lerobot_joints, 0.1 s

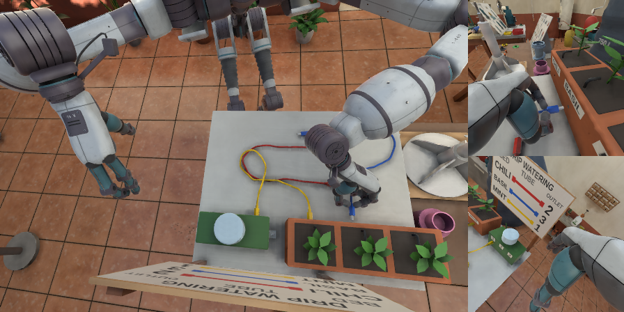R joints 138 71 -65 118 -97 95 -135, 645 -345 347, 0 0 -100, 100 0 0, 119, tips 21 -14 152, 30 130 154, 6 130 155. L joints 133 41 -105 112 -127 96 -19, 806 186 41, 46 -15 -87, -19 -98 8, 0, tips 25 -42 134, 27 -69 137, 9 -56 78. Torso joints 280. Base. Camera 865 -82 792, -36 -7 -93, 17 98 -14
{"right_j1.pos": 138.2, "right_j2.pos": 70.9, "right_j3.pos": -65.1, "right_j4.pos": 117.9, "right_j5.pos": -96.5, "right_j6.pos": 94.7, "right_j7.pos": -135.0, "right_grip.pos": 100, "right_thumb_x.pos": 21.3, "right_thumb_y.pos": -13.6, "right_thumb_z.pos": 151.9, "right_index_x.pos": 29.9, "right_index_y.pos": 129.6, "right_index_z.pos": 153.6, "right_middle_x.pos": 5.7, "right_middle_y.pos": 130.3, "right_middle_z.pos": 154.5, "left_j1.pos": 133.0, "left_j2.pos": 41.3, "left_j3.pos": -105.2, "left_j4.pos": 111.6, "left_j5.pos": -127.1, "left_j6.pos": 96.4, "left_j7.pos": -18.5, "left_grip.pos": 0, "left_thumb_x.pos": 24.8, "left_thumb_y.pos": -42.0, "left_thumb_z.pos": 133.7, "left_index_x.pos": 27.1, "left_index_y.pos": -68.8, "left_index_z.pos": 136.6, "left_middle_x.pos": 8.8, "left_middle_y.pos": -56.3, "left_middle_z.pos": 78.4, "t1.pos": 279.8, "forward.pos": 0.0, "left.pos": 0.0, "turn_left.pos": 0.0}

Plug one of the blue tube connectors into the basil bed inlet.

{"right_j1.pos": 138.2, "right_j2.pos": 70.8, "right_j3.pos": -65.1, "right_j4.pos": 117.9, "right_j5.pos": -96.5, "right_j6.pos": 94.7, "right_j7.pos": -135.0, "right_grip.pos": 100, "right_thumb_x.pos": 21.2, "right_thumb_y.pos": -13.5, "right_thumb_z.pos": 151.9, "right_index_x.pos": 30.0, "right_index_y.pos": 129.5, "right_index_z.pos": 153.6, "right_middle_x.pos": 5.7, "right_middle_y.pos": 130.2, "right_middle_z.pos": 154.5, "left_j1.pos": 132.9, "left_j2.pos": 40.6, "left_j3.pos": -105.1, "left_j4.pos": 110.6, "left_j5.pos": -127.3, "left_j6.pos": 96.5, "left_j7.pos": -18.3, "left_grip.pos": 0, "left_thumb_x.pos": 26.0, "left_thumb_y.pos": -47.1, "left_thumb_z.pos": 131.7, "left_index_x.pos": 28.1, "left_index_y.pos": -63.1, "left_index_z.pos": 133.8, "left_middle_x.pos": 8.8, "left_middle_y.pos": -56.3, "left_middle_z.pos": 78.4, "t1.pos": 279.8, "forward.pos": 0.1, "left.pos": 0.0, "turn_left.pos": 0.0}
